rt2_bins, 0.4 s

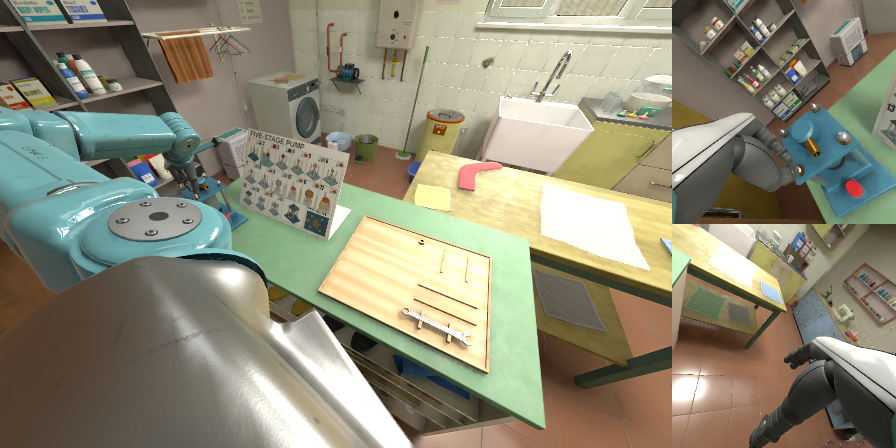R 371 -450 1142, 0 0 -100, 97 -24 0, 96, tips 15 -12 123, 21 106 124, 4 106 125. L 80 779 1053, 0 0 -100, 41 -91 0, 2, tips 16 -35 124, 16 -58 125, 6 -45 63. Base. Head 53 45. Camera 90 65 1458, 43 57 -70, 80 -60 0

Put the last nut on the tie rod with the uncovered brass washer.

0 128 128 128 128 128 128 0 128 128 128 128 128 128 128 128 128 127 128 123 128 128 128 254 128 128 128 128 128 128 128 128 128 128 128 128 128 128
